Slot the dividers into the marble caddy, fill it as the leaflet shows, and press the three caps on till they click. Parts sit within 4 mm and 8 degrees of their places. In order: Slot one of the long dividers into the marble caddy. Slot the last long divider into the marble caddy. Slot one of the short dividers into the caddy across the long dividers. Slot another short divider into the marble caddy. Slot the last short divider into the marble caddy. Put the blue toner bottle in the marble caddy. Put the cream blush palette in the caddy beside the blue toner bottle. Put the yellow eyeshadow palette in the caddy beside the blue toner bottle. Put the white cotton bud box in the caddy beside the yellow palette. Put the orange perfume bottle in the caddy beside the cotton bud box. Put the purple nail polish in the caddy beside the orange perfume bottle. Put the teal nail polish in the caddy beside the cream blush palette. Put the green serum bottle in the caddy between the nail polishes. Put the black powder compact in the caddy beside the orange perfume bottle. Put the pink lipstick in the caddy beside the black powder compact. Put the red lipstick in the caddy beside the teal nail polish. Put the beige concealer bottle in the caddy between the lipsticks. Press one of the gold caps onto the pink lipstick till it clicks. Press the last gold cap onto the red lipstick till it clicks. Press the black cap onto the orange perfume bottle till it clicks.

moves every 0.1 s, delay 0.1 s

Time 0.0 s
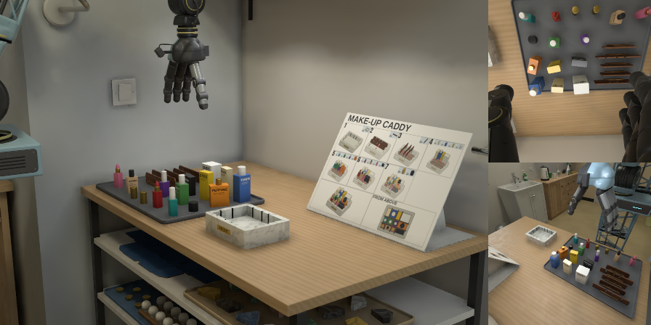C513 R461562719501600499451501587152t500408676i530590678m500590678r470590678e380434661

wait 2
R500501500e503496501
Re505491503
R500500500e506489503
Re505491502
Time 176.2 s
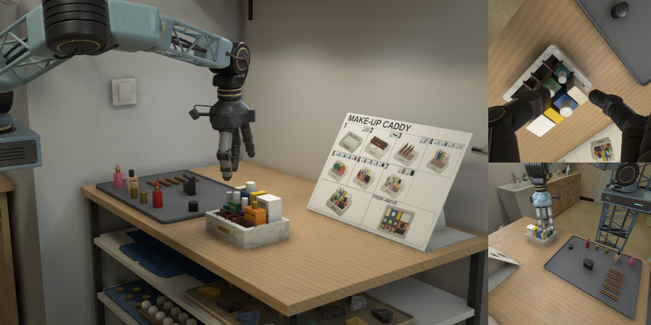C513 R489597656502600505538495592060t500457675i530623659m500541678r470621661e423501559

R484502535500531500500r500505496e511482523
R485504534500531501500r500504496e512484524
R486505533500531501500i500502498r500503497e513485526
R486505532500532500500r500505496e512485526
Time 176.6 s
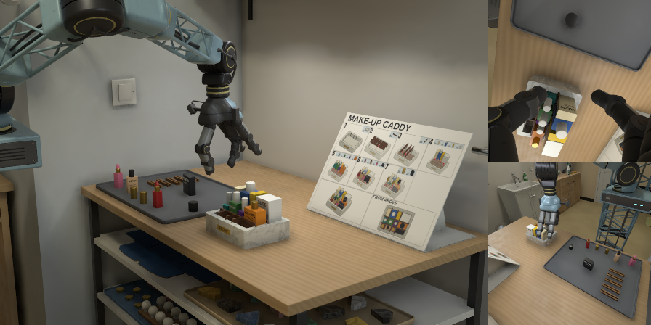C513 R483599669503600503572496569062t500456675i530624658m500541678r470621660e428493570

R486505531500532500500r500503497e511485527
R486505531500532500500e511486529
R486505531500532500500r500504496e511487530
R486506531500533500500r500503497e511488531
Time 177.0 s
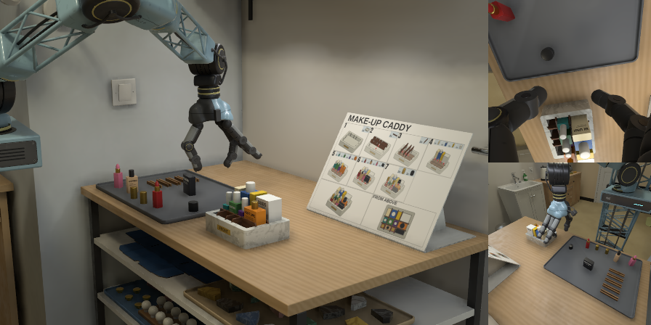C513 R477602684504600500598496520062t500456675i530623659m500542678r470621661e433487584

R487505531500533500500e511487533
R487506533501533500500e510488535
R486506533501533500500r500503497e509489536
R485506534500533501500e509491537
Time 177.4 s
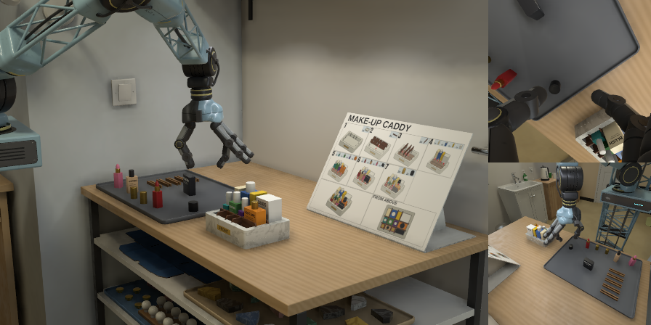C513 R472604697504600499597496476062t500456675i530623659m500542678r470620661e438481599

R485506534500533501500r500503497e509492539
R484506536500533500500r500503497e508493540
R483508539500534500500r500503497e508495543
R482511542500534500500r500507494e508497546
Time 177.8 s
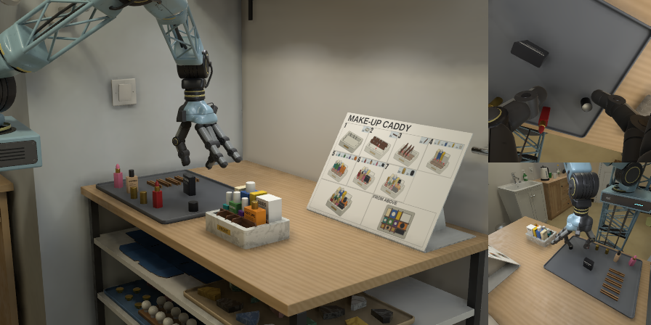C513 R465607713502600497572496431062t500456675i530623659m500542678r470617663e442478618

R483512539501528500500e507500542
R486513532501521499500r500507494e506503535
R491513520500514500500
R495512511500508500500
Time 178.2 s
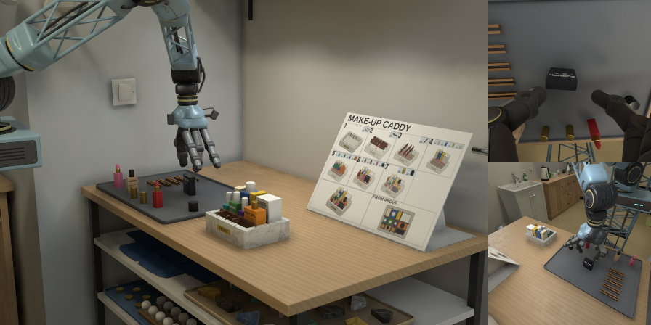C513 R459614727501600496544496410062t500456675i530623659m500542678r470624657e445479633

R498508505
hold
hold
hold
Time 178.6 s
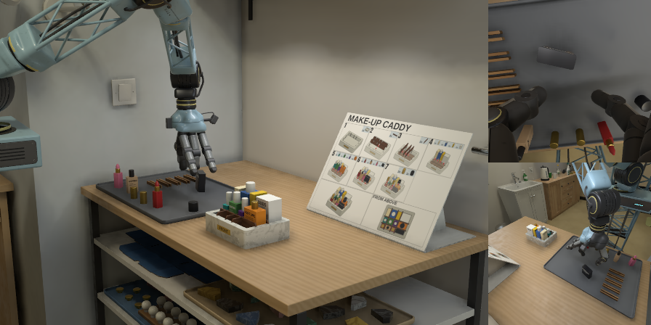C513 R458615728501600497542496410062t500456675i530623659m500542678r470625657e446480636

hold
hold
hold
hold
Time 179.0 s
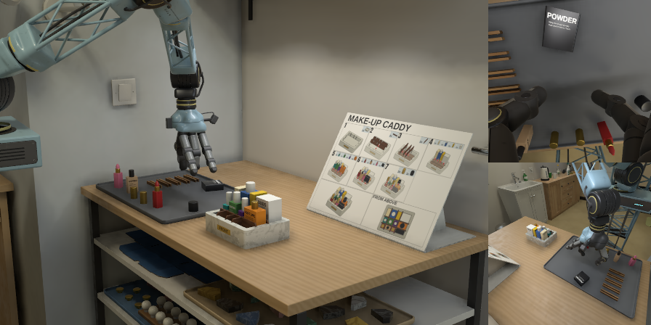C513 R458615728501600497543496410062t500456675i530623659m500542678r470625657e446480635

R502492501500502500500
R505486505500504500500
R513485513500507500500e500500505
R520490521500509500500e505507512
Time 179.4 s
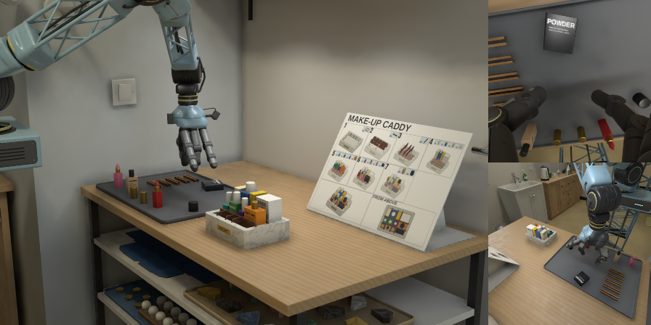C513 R462610732501600497535497406062t500456675i530623659m500542678r470625657e445479636

R524500524500510500500e508512518
R521508522500509500500e509515520
R513513514500506500500
R506513506
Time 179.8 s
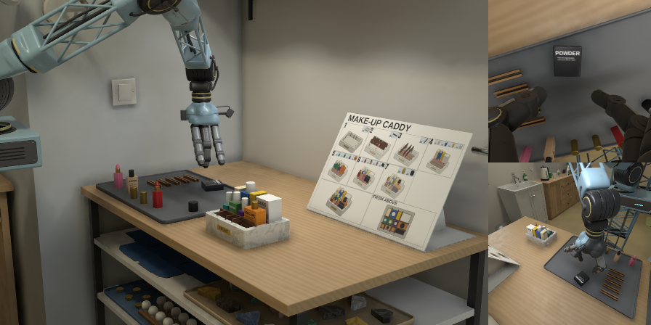C513 R470613739500600496525496403062t500456675i530623659m500542678r470625657e449485644

R501508502501501499500
hold
hold
hold
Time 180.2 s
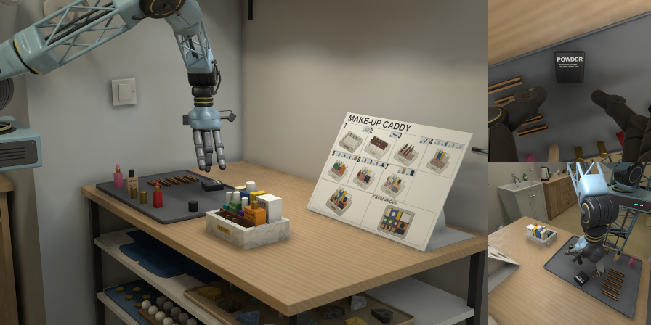C513 R470615740501600497524497403062t500456675i530623659m500542678r470625657e449486645

R502493500499499504500t500498500m500502500
R506487501498499508500
R515492504496498514500m500502500e514529503
R523502507495497519500e521547513
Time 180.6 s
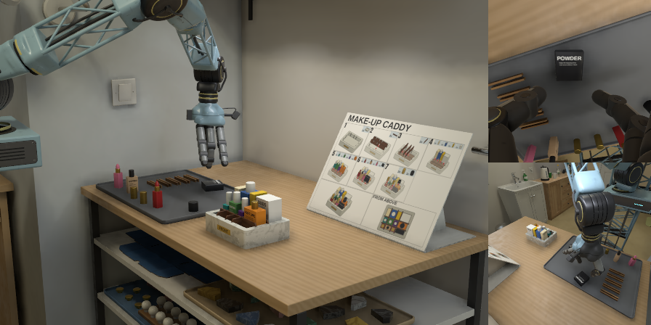C513 R473611740490599494526497403065t500455675i530623659m500543678r470625657e452491645

R525513507494497521500e521556522
R520521506494497521500
R512523504496498516500
R505520502498499508500
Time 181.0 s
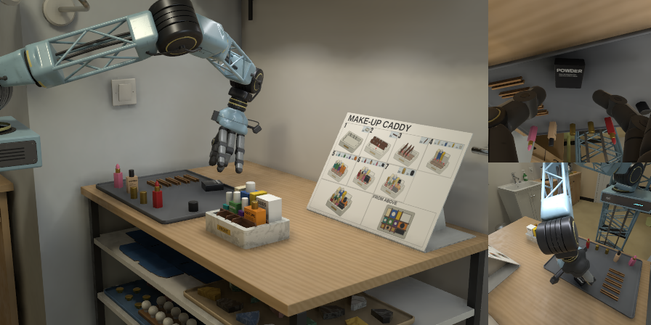C513 R481619742462592486530497405066t500454675i530623659m500543678r470625657e459514655

R500511500
R499504500499500500500
hold
hold
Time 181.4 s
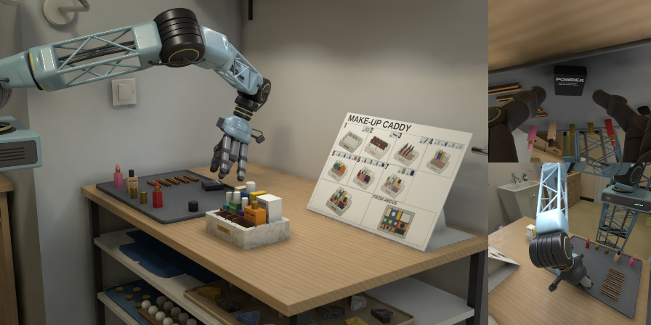C513 R481622742460590484530497405066t500454675i530623659m500543678r470625657e460516657

hold
R501503500500501500500
R502507499
R501513499500501500500e502509499
R500517500e502511499
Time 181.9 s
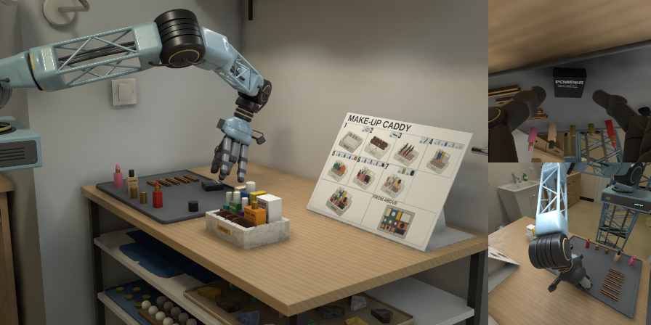C513 R482625742460590485529497404066t500454675i530623659m500543678r470625657e460518657

R500515500e502510500
R500509500
hold
hold
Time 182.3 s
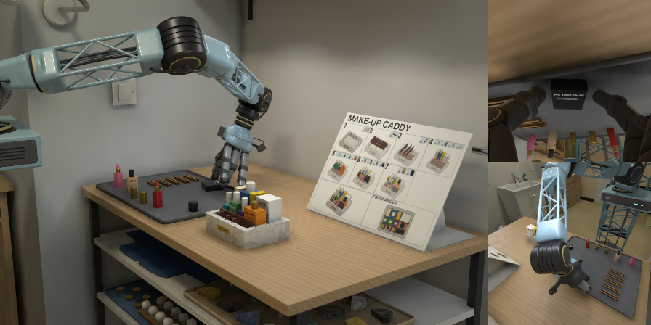C513 R482629742460590485529497404066t500454675i530623659m500543678r470625657e461522657

hold
R500501500
R500503500
R500504500
R500503500
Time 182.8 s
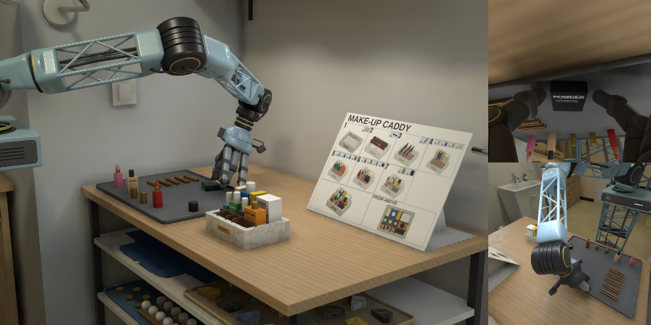C513 R482630742460590485529497404066t500454675i530623659m500543678r470625657e461522657

R500502500
hold
hold
hold
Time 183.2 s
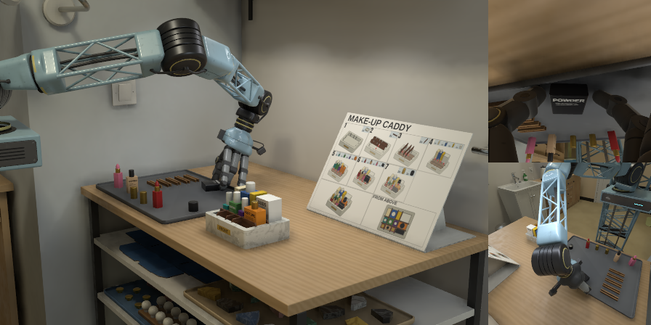C513 R482631742460590485529497404065t500454675i530623659m500543678r470625657e461522658

Rt500503500i500502498m500497500
Rt500505500m500495500
hold
Rt500504500i500502498m500495500
Rt500504500m500495500
Rt500504500m500495500
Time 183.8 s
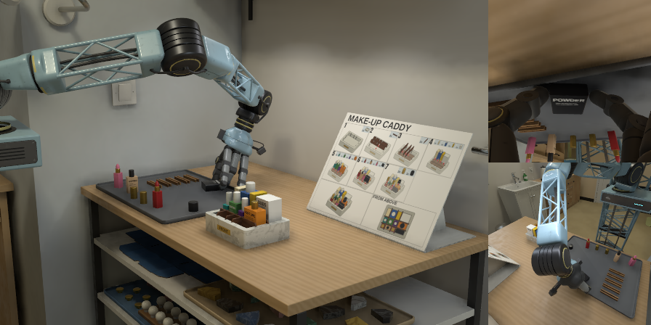C513 R482631742460591485529497404055t500459675i530622659m500537678r470625657e461522658

Rt500504500m500495500
Rt500499500m500495500
Rt500502500m500496499
Rt500507499i500499500m500488497r500497503
Rt500514497i500496504m500481494r500493506
Rt500514497i500493506m500481494r500491508
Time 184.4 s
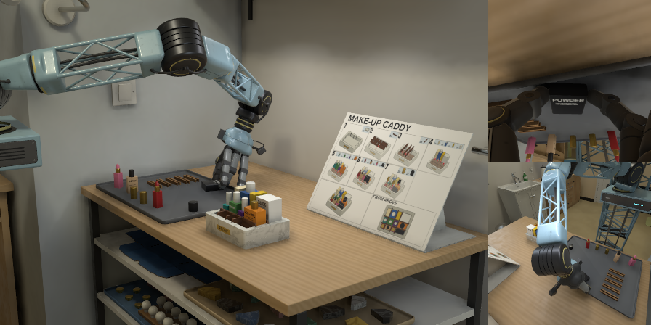C513 R482631742460591485529497404049t500461676i530620661m500533678r470624658e461522658

Rt500515497i500493505m500480495r500492507
Ri500493505r500492506
Ri500493505r500492506
Ri500493505m500479494r500494504
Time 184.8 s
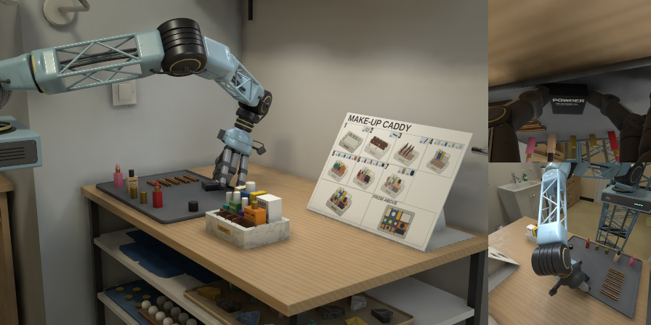C513 R482631742460591485529497404048t500462675i530611668m500534678r470613667e461522658

Ri500494504r500495504
R500497500t500513497i500498501r500497502
R500492500
R499485500501498499500i500500499
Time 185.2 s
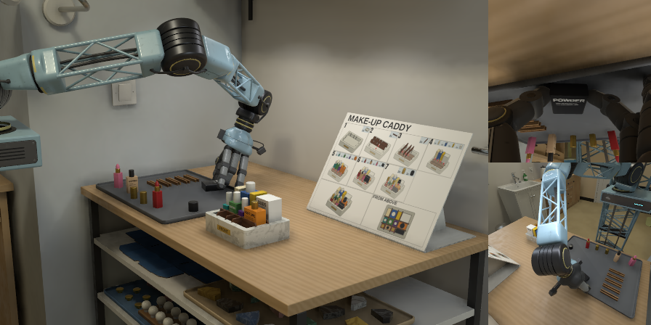C513 R482630742460591485529497404048t500462675i530605672m500534678r470607671e461521657

R498480500501496497500i500497502r500502499e497484495
R494478498503489491500i500495503e495473490
R488480495507480485500i500494503e491459481
R483484494510474482500i500498501e488454474
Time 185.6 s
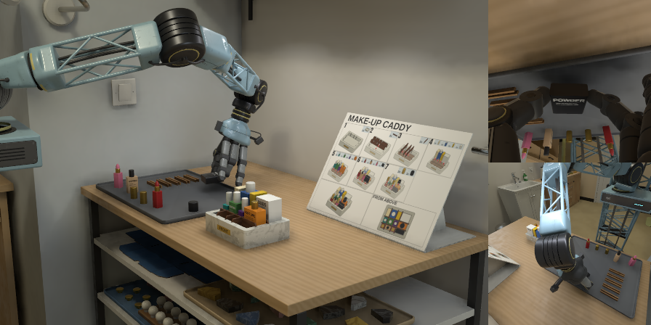C513 R479621741475596485545497411048t500462675i530602674m500534678r470607671e458509652

R482489493512473482500i500499500e488458468
R483493492514473483500i500498501e488465462
R484494492516473484500e488472457
R485496492518473486500e490481451
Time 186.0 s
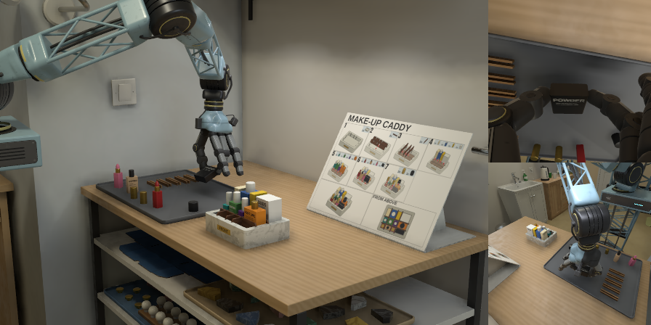C513 R473618739502600497574497433048t500462675i530600674m500534678r470608670e453494637

R486497492520473489500e491491446
R487498491521473491500e493502440
R487498491521473493500e495516434
R489498492521476496500
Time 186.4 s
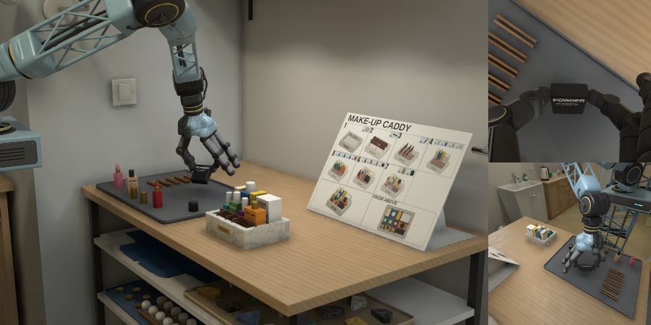C513 R467616737513595529595497468048t500462675i530598675m500534678r470608670e449493613

R492500493519479498500
R493500494517481499500
R494500495515483501500
R495500495513485502500
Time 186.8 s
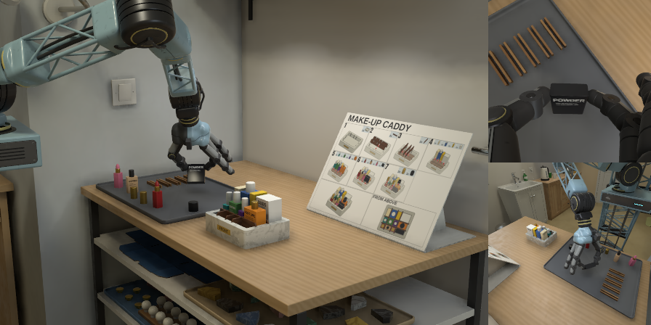C513 R462616734501582557600497502048t500462675i530598675m500534678r470608670e448509591

R496501496512486502500
R496501497512486502500e495562467
R495501496513486503500e492561471
R493501496513485505500e492562478
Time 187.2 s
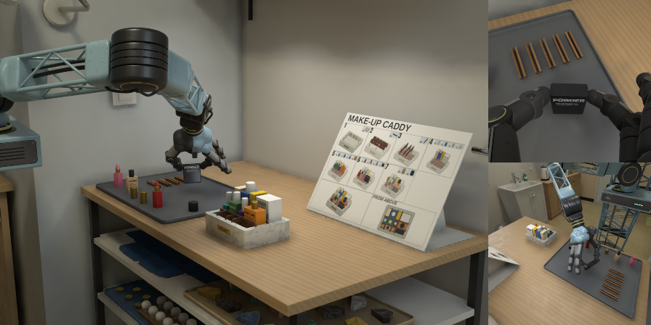C513 R459615733488572568598497521048t500462675i530598675m500534678r470608670e445534576

R493501496512484505500e493562486
R493502497513484505500e494555493
R490506496514482507500e495554499
R489508495515480509500e498550507
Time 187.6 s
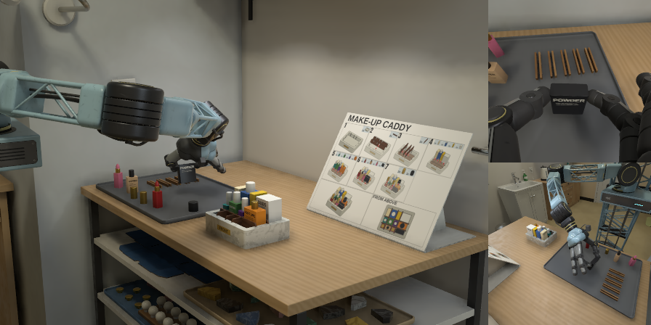C513 R455616732466557575590498543048t500462675i530598675m500534678r470608670e442558572

R492510496512483508500e501539512
R496511499507490505500
R498509500503495502500
hold
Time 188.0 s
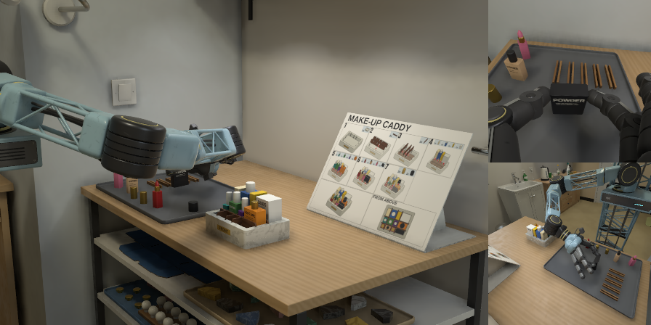C513 R452620730446542573580498560048t500462675i530598675m500534678r470608670e442571576

hold
R500500500
R500502500
R500504501
